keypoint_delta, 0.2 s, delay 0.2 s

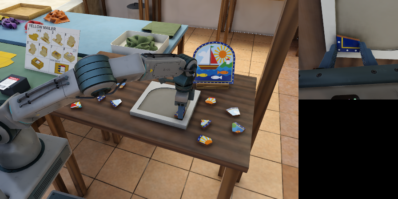R 115 643 729, -1 100 0, 26 0 96, 47. Base. Camera 690, -2 62 79, 100 3 0

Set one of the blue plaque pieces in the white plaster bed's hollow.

R500511499503500511497500490 B500500500
